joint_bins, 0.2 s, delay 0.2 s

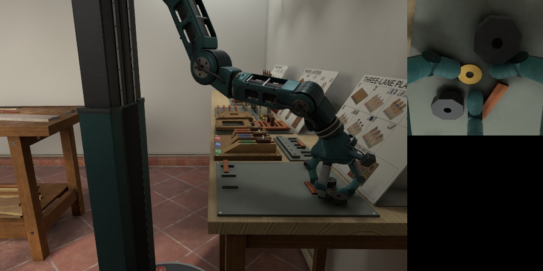R joints 23 19 64 23 -48 143, 515 -155 -2, 0 0 -100, -100 -5 0, 35, tips 0 -26 136, 22 13 136, -23 13 136. Torso joints 841. Base. Camera 356 -823 321, -21 94 -26, 98 21 -1

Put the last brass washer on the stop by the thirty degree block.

128 128 129 128 128 128 41 128 129 128 126 127 128 130 127 128 128 128 128 128
